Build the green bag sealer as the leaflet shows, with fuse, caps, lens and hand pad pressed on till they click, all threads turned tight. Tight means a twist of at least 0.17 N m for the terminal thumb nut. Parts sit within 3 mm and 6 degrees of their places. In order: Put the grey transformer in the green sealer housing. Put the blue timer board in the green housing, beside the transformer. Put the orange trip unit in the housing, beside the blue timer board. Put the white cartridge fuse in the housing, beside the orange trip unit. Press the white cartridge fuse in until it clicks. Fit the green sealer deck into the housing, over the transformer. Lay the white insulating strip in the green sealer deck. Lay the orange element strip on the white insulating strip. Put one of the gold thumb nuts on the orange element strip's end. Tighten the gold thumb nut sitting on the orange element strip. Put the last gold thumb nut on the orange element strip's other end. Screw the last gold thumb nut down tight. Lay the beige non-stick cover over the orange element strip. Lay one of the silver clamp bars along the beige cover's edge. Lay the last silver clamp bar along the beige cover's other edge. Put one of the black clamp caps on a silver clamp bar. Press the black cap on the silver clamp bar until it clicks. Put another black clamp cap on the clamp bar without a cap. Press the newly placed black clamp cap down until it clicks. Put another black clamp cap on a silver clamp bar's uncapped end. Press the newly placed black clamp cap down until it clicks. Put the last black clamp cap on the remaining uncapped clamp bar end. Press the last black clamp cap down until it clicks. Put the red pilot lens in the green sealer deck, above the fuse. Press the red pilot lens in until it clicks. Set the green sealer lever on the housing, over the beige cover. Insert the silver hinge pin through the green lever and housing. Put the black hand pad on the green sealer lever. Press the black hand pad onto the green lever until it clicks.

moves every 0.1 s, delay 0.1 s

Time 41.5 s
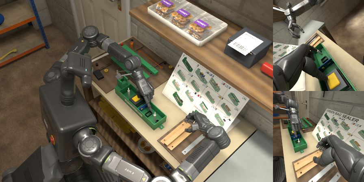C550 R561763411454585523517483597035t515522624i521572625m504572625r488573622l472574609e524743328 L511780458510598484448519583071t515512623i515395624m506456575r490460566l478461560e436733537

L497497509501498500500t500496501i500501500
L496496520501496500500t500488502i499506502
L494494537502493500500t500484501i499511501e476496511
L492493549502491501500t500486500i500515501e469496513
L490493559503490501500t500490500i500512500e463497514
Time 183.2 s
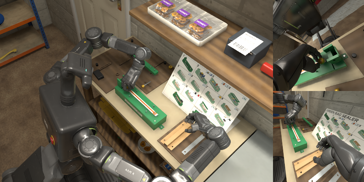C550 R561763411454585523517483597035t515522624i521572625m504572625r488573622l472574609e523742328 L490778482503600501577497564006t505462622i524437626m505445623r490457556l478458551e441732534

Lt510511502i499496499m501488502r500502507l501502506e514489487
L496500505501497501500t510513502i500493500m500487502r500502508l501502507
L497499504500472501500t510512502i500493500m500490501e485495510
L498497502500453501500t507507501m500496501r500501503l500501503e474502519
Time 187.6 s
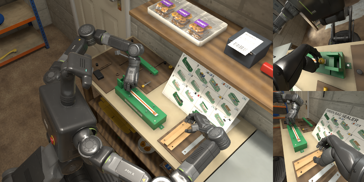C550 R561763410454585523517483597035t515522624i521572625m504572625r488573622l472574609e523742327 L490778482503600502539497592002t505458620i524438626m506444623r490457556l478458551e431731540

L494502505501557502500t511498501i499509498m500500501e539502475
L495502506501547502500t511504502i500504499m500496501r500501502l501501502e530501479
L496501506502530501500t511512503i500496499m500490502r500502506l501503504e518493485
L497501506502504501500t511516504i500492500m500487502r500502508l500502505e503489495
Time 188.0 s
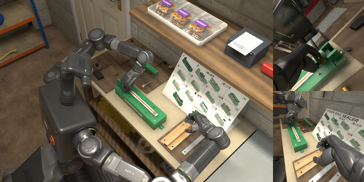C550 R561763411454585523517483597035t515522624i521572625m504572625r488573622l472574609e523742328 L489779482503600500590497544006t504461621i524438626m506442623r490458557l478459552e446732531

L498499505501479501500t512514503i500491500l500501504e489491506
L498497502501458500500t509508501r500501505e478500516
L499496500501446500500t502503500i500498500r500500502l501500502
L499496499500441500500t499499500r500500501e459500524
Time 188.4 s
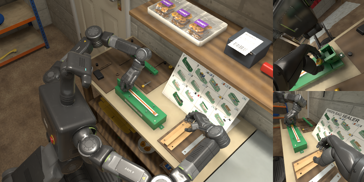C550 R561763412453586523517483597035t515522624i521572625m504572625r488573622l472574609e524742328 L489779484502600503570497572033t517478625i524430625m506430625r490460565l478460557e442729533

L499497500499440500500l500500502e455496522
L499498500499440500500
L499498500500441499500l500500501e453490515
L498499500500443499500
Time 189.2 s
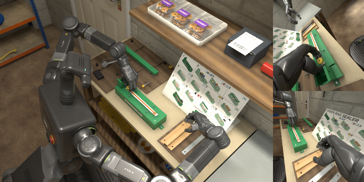C550 R561763411454585523517483597035t515522624i521572625m504572625r488573622l472574609e523742328 L489778484498600502430497571031t515476624i524430625m506430625r490459566l478460559e411721544

L499499499500459500500
L498500499500460500500
L497501498500459500500t504497500i500504500m500504500e512490493
L496503497500455500500t506496501i500505500m500505500e524506498
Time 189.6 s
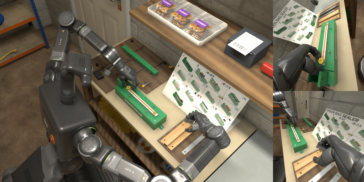C550 R561763411453585523517483597035t515522624i521572625m504572625r488573622l472574609e523742328 L489778484497600500403497523026t510472623i524430625m506430625r490459566l478460559e408710540

L497502499501452499500t503502501i500505500m500505500e534506495
L500500501500455499500i500505500m500505500
L500500501500463500500t501500500i500501500m500501500
L499500500500484500500t500494499i499502499m500502499
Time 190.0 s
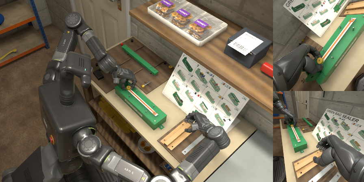C550 R561763411454586523517483597035t515522624i521572625m504572625r488573622l472574609e523742328 L489779483497600499407497463022t515473625i524435626m506436626r490459566l478460559e418710537

L498499500501509500500t501488497i499504498m500504498r500500497l501500498
L498500501500530500500t501484496i499507498m500507497
L498499501500543500500t501487496r500500497l501499497e468520518
L499499501500547500500t500487496i499508498m499508497r500500497
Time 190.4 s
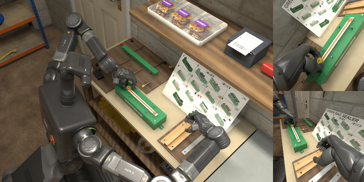C550 R561763411454585523517483597035t515522624i521572625m504572625r488573622l472574609e523742328 L489779483497600500402497479017t516468624i524436625m506437625r490460563l479460557e418712538

L499500500500546500500t498487496i499510497m499507497l501500498
L499500500499544500500r500500497l500500498
L498500499499543500500i499508498m500505498l500500498e493513506
L497500498499543500500t496487496m500502500r500499497l500500498
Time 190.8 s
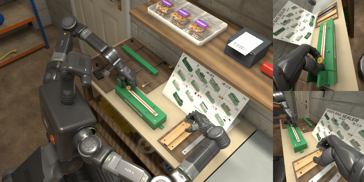C550 R561763411454585523517483597035t515522624i521572625m504572625r488573622l472574609e523742328 L489779484497600502408497540016t518468624i522434625m506441623r490460560l479460554e409720544

L496500496499543501500
L495501495499546501500t498488496i502512497r500499497l500499498
L493501494500551502500t499491497m500503499e529520499
L491501493500556502500t502491497r500499498e538516494
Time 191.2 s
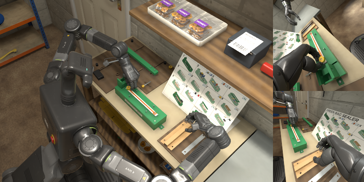C550 R561763411453585523517483597035t515522624i521572625m504572625r488573622l472574609e523742328 L491779485501600503446498584009t514462622i520434626m506442624r490459557l478459552e411726545

L488502492500560503500l500499499e545513489
L488502496500562503500r500498499e548512485
L491502500500562503500t508494499e550509480
L493502502500561503500i498510498m500502500e550507476
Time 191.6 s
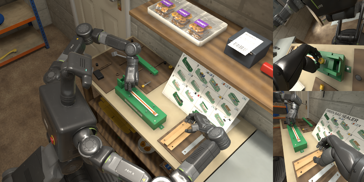C550 R561763410454585523517483597035t515522624i521572625m504572625r488573622l472574609e523742327 L490778483503600503523497597005t506461621i524437625m505445623r490457556l478458551e427731541

L493502502501561502500t510491498e546505474
L493502503501556502500t510492499i498509498m501500500r500500501e537503476
L494502504502545501500t509500500i500503498m501494501r500502504l500500502e527499480
L495502505502530501500t508509502i500496499m501487502r500503508l501503505e517495486
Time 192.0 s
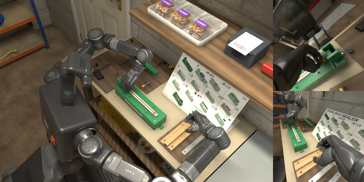C550 R561763411454585523517483597035t515522624i521572625m504572625r488573622l472574609e523742328 L490778482503600500585497553006t507463622i523437626m506447622r490457556l478458551e444733532

L496502506502515501500t507512502i500493500m501484503r500502505l501503507e509495492
L497501505t508511502i500493501m500488502
Lt507507501m500495501r500500502l500500504
Lt502502500i500499500l500500502
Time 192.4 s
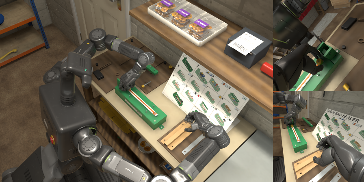C550 R561763412454586523517483597035t515522624i521572625m504572625r488573622l472574609e524742328 L488779484503600500594497535028t514475624i524431626m507431625r490459562l479461557e448731529

Lt500499500r500500502
Lt498498500r500500502
hold
L499499500
hold
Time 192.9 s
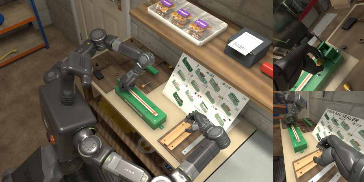C550 R561763411453585523517483597035t515522624i521572625m504572625r488573622l472574609e523742328 L489779483503600501594497535031t515477625i524430626m506430625r490460565l478461559e448731529

hold
hold
L499499500500489500500
L499498500500475500500
L499497501500459500500e476498517
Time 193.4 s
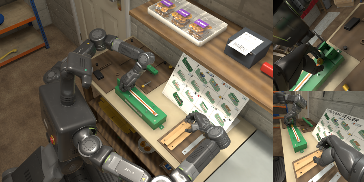C550 R561763411454585523517483597035t515522624i521572625m504572625r488573622l472574609e523742328 L489779483502600502590497544031t515476625i524430626m506430625r490460566l478461559e448731529

L499496501500448499500
L498496500500443499500e459496524
L498497500499441499500e455496523
L499498500499440500500
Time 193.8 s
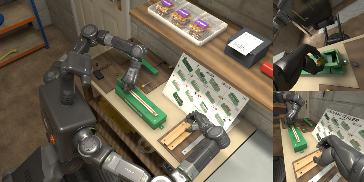C550 R561763411454585523517483597035t515522624i521572625m504572625r488573622l472574609e523742328 L489778483501600504549496587031t515476625i524430626m506430625r490460566l478461559e436730537

L499499501499440500500e452489516
L499499500500442499500
L498499501500445499500
L497499501499449499500t504504500e468476500
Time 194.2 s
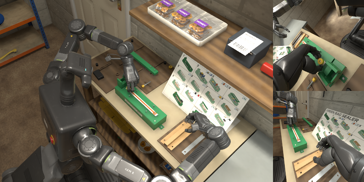C550 R561763411453585523517483597035t515522624i521572625m504572625r488573622l472574609e523742328 L489778483498600504460496592029t513474624i524430626m506430625r490460566l478461559e418726543

L498498501499455498500t501502500
L499498499500458499500e487467490
L499499499500459500500
L499500499500460500500
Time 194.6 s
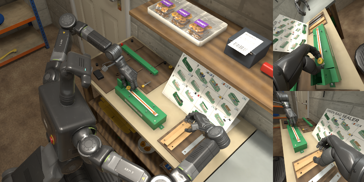C550 R561763411454585523517483597035t515522624i521572625m504572625r488573622l472574609e523742328 L489778484498600502414497551031t513476624i524430626m506430625r490460566l478461559e408716542

L497502498500459500500t504498500i500503500m500502500e511491494
L496503499500456500500t504496501i500505500m500505500e521507499
L498502501500452499500t501496500i500505500m500505500e531510498
L500501502500455499500t500495500i500506500m500505500
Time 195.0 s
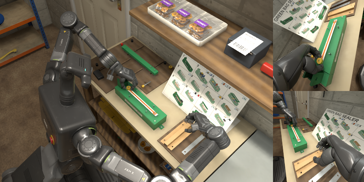C550 R561763411454586523517483597035t515522624i521572625m504572625r488573622l472574609e523742328 L488779483497600500400497495023t515472625i524434626m506433625r490460566l478461559e411711539

L500500500500461500500t500496500i500501500m500503500
L499499500500473500500t500496499i500502499m500502499
L499499500500486500500t501491497i499504498m500503498r500500498l501500498
Lt502490497i499506498m500504498r500500497
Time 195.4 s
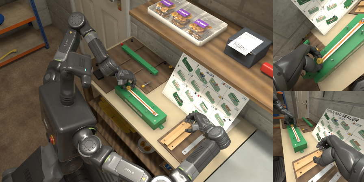C550 R561763411453585523517483597035t515522624i521572625m504572625r488573622l472574609e523742328 L489779483497600499412497452019t514470625i524435626m506436626r490460566l478461559e423709535

Lt503489497i499507498m500505498l501500497
Li499506499r500500497
L499498500500501500500t503488497i499507499r500500497l501500497
L499498500500504500500t503486496i499507498
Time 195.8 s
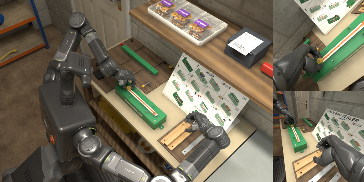C550 R561763411454586523517483597035t515522624i521572625m504572625r488573622l472574609e523742328 L489779483497600498414497449017t514469624i524436625m507437624r490460562l479461556e424708534

L499499500500508500500m499505499r500500497l500500498
L499499500500514499500l500500498
L499499499500518499500r500499497
L499499499500520500500l500499498
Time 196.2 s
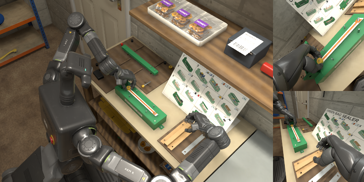C550 R561763411454585523517483597035t515522624i521572625m504572625r488573622l472574609e523742328 L489779483498600499408497461016t516469624i524437625m506438625r491460559l479461553e422710536

L499499499500520500500
L499499498500520500500t500485495i498508498r499499499e486507507
L499499497500520500500t499483494i498510497m501504498l500499499
L499499497500521500500t497481494i499512497m501504498r499499499
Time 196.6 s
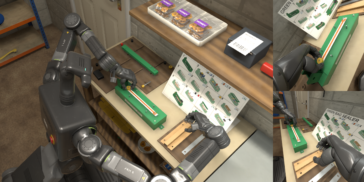C550 R561763411454586523517483597035t515522624i521572625m504572625r488573622l472574609e523742328 L489779484497600500401497484016t518469624i523436625m505439625r490459557l479460552e416714540

L499499497499520500500t497481493i499513496r500499499l500499499
L499499496499516500500t495481493i500512496r500499499
L499499499500493500500i500513496l500499500
hold
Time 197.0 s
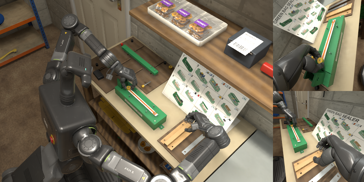C550 R561763412454586523517483597035t515522624i521572625m504572625r488573622l472574609e523742328 L489779484498600501400498508016t520468624i522434626m506440624r490458556l478459551e411717542

Lt493481493i500515495
hold
hold
L499499500500500500500t494481493i499513496
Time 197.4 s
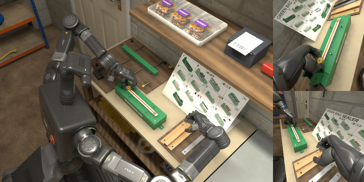C550 R561763411454586523517483597035t515522624i521572625m504572625r488573622l472574609e523742328 L489779484498600501400498497016t518468624i523435626m506439624r490457556l478458551e413716541

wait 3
Lt495488496i500508498m500502499
Lt499498500i500501500m500501500
Lt500501500i500499500m500499500
Lt500501500i500498500m500498500
Lt500502500i500497500m500498500
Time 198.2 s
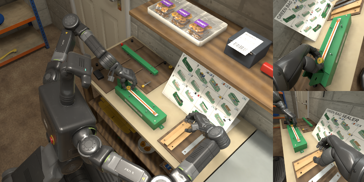C550 R561763411454585523517483597035t515522624i521572625m504572625r488573622l472574609e523742328 L489779484498600501400498497018t518470625i523434626m506439625r490457556l478458551e413716541

Lt500502500i500497500m500497500
Lt499505500i500496500m500494500r500501502l500501502
Lt498505500i500498500r500501504
Lt497503500m500496501r500503505l501502506
Li500501500r500501506l501501503
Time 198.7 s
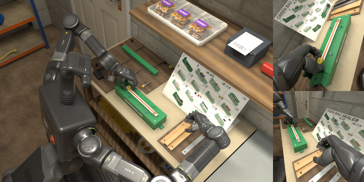C550 R561763411454585523517483597035t515522624i521572625m504572625r488573622l472574609e523742328 L489779484498600501400498497029t518475625i523429626m506433625r490458558l478459552e413716541

Ll501502504
L499497499499498500500m500499500r500499503l501501503
L499495498498496501500r500500502
L499494498499494500500r500500502l500500502
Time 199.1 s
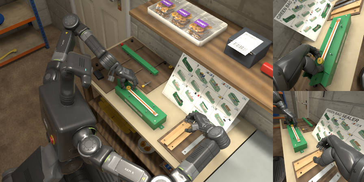C550 R561763411454585523517483597035t515522624i521572625m504572625r488573622l472574609e523742328 L489779484498600501400498496030t515476625i523430626m506431626r490459564l479461557e413716541

L499495499500492500500
L499496500500491500500r500500501
L499497500500491500500
L499498501500491500500
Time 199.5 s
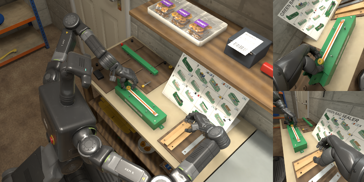C550 R561763411454585523517483597035t515522624i521572625m504572625r488573622l472574609e523742328 L489777483497600500401497488031t515476625i523430626m506430625r490459566l479461559e415714540

L498499500500491500500
L498500500500491500500
L499499500500491500500
L499499501500491500500
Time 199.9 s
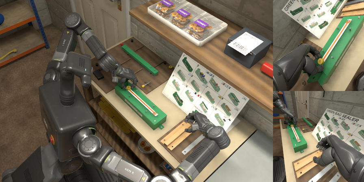C550 R561763411454585523517483597035t515522624i521572625m504572625r488573622l472574609e523742328 L489777483497600499404497474031t515476625i523430626m506430625r490460566l479461559e417712538

L499499500500491499500
L499501500500491499500e508495495
L499501500500491500500t500495500i501506500m500505500
L499502501500492500500t500494500i501507500
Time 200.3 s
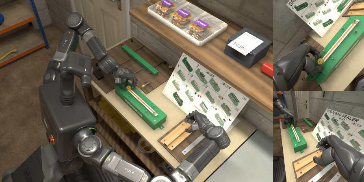C550 R561763411454585523517483597035t515522624i521572625m504572625r488573622l472574609e523742328 L489777483498600499408498462031t515476625i523430626m506430625r490460566l479461559e420710537

L499502501500492500500i500507500m500505500
L498501500500493500500t500495500i500505500m500506500
L498500500500495500500t500497499i500503499m500501499
Lt501491497i499505498m500503498r500500498l500500499
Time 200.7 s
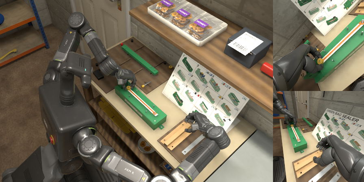C550 R561763411454585523517483597035t515522624i521572625m504572625r488573622l472574609e523742328 L489778483498600498413497452020t515471625i524437626m506436626r490460566l479461559e423709535

Lt501486495i498508497m500505497r500500497l501500497
Lt502485495i498509497
Lm499506498r500500497l501499497
Lt502486496r500500497l501499497
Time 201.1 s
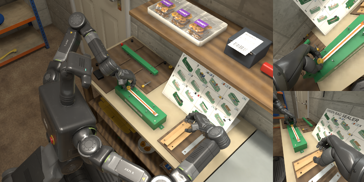C550 R561763411454585523517483597035t515522624i521572625m504572625r488573622l472574609e523742328 L489779483498600498413497450017t515470624i524438626m507437624r490460563l479461557e424709535

hold
Li499509497r500500497l500500498
hold
Lr500499497l500500498
hold
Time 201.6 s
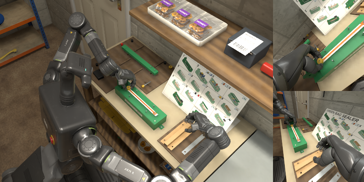C550 R561763411454585523517483597035t515522624i521572625m504572625r488573622l472574609e523742328 L489779483498600498413497450017t515470624i524438625m506438624r490460559l479460553e424709535

hold
L499499501500504500500t502483495i498510497m500506498r499499499l500499499
L499498501500508500500t502482494i498511496m500507497r499499499
L499498500500514500500t502481494
L499499500500517500500t501487497i498508498m500503499r500499499l500499499e486506508
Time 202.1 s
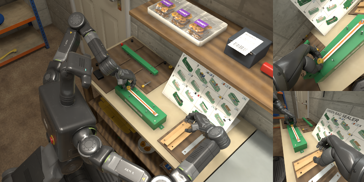C550 R561763411454585523517483597035t515522624i521572625m504572625r488573622l472574609e523742328 L489779483498600499411497455016t515470624i524438625m506438624r490458557l479459552e423710536

L499499499500520500500
L499498499500520500500t500485496i498510497m500503499r500499499
L499499499500520500500t499484495i498512496m500504498
L499499499499520500500t499482494i498513496m501506498
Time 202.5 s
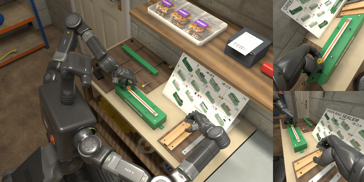C550 R561763411454585523517483597035t515522624i521572625m504572625r488573622l472574609e523742328 L489778483497600500402497479016t517469624i524437626m505438624r490457556l478458551e417713539

L498499499499521500500t498482494
L498499499499520499500t496482494e488508505
L498499498500520499500
L498499498500520500500
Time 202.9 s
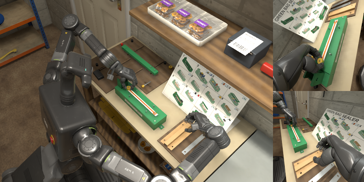C550 R561763411454585523517483597035t515522624i521572625m504572625r488573622l472574609e523742328 L489778483497600500400497506015t519469624i523438626m505439625r490457556l478458551e411717542

L498499498500521500500
L498499498499520500500t494483494
L498499498499516500500
L497499498499511501500
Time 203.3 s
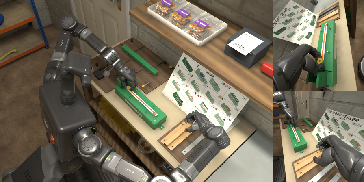C550 R561763411454585523517483597035t515522624i521572625m504572625r488573622l472574609e523742328 L489778483498600501406498533015t519468624i523437626m506439625r490457556l478458551e409720544

L497499497500508501500
L497499497500507501500t492483494m501505498
L497499497500507500500
L497499497499507500500e500500500
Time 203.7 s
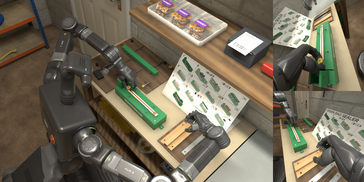C550 R561763411454585523517483597035t515522624i521572625m504572625r488573622l472574609e523742328 L489778484498600502410497544015t518468624i523437626m506439625r490457556l478458551e408722544

L499499500500500500500e501500500
hold
hold
Lt492483494
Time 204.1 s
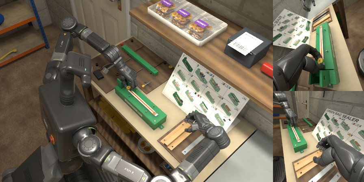C550 R561763411454586523517483597035t515522624i521572625m504572625r488573622l472574609e523742328 L489778484499600502411498546015t518469624i524437626m506439625r490457556l478458551e408722544

hold
Lt493484494i499512496m500504498
Lt496492498i499506498m500502499
Lt501500500i499500500m501500500
Lt501501500i499499500m500499500
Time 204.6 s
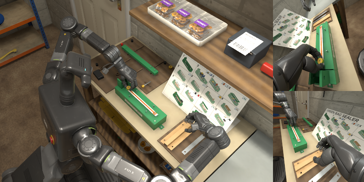C550 R561763411454585523517483597035t515522624i521572625m504572625r488573622l472574609e523742328 L489778484498600502411498546016t517469624i524437626m506439625r490457556l478458551e408722544

Lt500501500i500498500m500498500
Lt500502500i500498500m500497500
Lt500503500i500497500m500496500
L498499500t499507499i500494499m500493500r500501502l500501501
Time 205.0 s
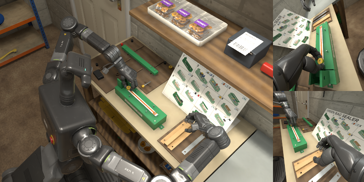C550 R561763411454585523517483597035t515522624i521572625m504572625r488573622l472574609e523742328 L489778483498600502411498546021t518471625i524434626m506436625r490457556l478458551e408722544

Lt498508499i500496499m500495500r500502506l500502505
Lt497509500r500501505l500501504
Lt497509500r500501503l501501506
L497496502t497509500r500502503
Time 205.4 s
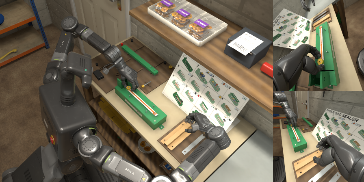C550 R561763411453585523517483597035t515522624i521572625m504572625r488573622l472574609e523742328 L490778483498600502411497546028t517473623i524430625m506431625r490459560l478460554e409722544

L497491502t497509500r500502504l501501504
L496485501t497510501r500501503l500500502
L496480500r500500502
L497480500t501507501r500499501
